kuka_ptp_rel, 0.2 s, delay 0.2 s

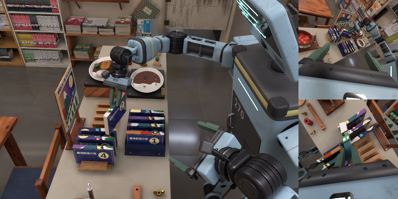R joints 95 43 -79 82 -84 74 -27, 574 -217 256, 18 37 -91, 90 -45 -1, 19. L joints 57 78 -14 133 -65 55 20, 360 215 478, 45 -79 -42, -68 -60 41, 110. Torso joints 505. Base. Camera 506 628 977, -7 -76 -64, -100 8 2

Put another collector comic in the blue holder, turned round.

R: PTP_REL {A1 -0.43, A2 -1.82, A3 0.92, A4 -1.80, A5 3.81, A6 7.52, A7 -18.35}
R: GRIP(0.5)
L: PTP_REL {A1 0.07, A2 -0.05, A3 -0.04, A4 0.01, A5 -0.05, A6 0.03, A7 0.06}
